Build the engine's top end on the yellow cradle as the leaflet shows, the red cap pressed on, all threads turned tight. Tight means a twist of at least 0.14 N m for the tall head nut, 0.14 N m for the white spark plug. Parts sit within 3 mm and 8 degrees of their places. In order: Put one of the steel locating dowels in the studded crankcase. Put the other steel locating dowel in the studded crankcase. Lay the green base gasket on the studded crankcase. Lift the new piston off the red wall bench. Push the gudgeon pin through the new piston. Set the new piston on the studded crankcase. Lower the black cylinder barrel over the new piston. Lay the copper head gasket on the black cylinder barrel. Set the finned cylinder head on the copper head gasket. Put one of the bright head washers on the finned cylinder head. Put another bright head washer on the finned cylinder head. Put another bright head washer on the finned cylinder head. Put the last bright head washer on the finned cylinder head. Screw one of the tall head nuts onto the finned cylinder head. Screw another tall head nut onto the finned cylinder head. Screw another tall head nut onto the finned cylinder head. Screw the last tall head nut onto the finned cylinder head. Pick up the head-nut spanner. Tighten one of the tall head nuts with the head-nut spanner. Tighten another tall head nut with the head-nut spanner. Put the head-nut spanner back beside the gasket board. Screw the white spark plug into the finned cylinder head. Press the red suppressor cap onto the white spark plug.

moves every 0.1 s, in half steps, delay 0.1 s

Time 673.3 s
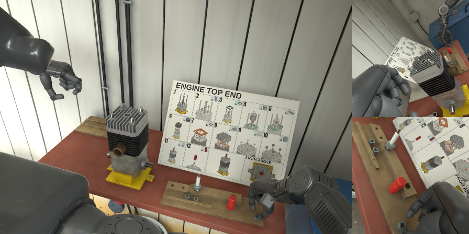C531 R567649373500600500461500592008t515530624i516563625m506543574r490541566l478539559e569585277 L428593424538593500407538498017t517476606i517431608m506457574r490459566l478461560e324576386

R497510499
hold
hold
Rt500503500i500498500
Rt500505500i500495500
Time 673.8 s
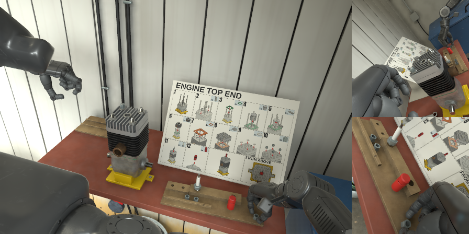C531 R566652373500600500461500592008t515530624i516563625m506543574r490541566l478539559e570585278 L428593424538593500407538498017t517476606i517431608m506457574r490459566l478461560e324576386

hold
Rt500504500i501495500
Rt500502499i500497499
Rt501506498i501493498m500500498r500500499l501500499
Rt501509497i501492497m500500497r500500497l501500497
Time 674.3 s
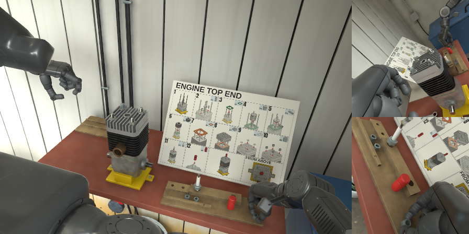C531 R566652373500600500461500592002t515534624i516558626m506543574r490541565l479539559e570585278 L428593424538593500407538498017t517476606i517431608m506457574r490459566l478461560e324576386

R499496498m500500497
R499492498i501492497m500500497r500500497l501500497
R498484501m500500497r500500497l501500498
R498478501m500500497l500500498
R500474500m500500497r500500497l500500498
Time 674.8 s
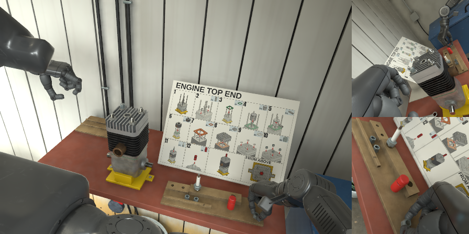C531 R566650373500600500461500592001t515534624i516558625m506544569r490540561l479539555e569585277 L428593424538593500407538498017t517476606i517431608m506457574r490459566l478461560e324576386

R499476498
R497484499t501509498m500500497r500501497l500501498
R497492499
Rm500500497l500501498
hold
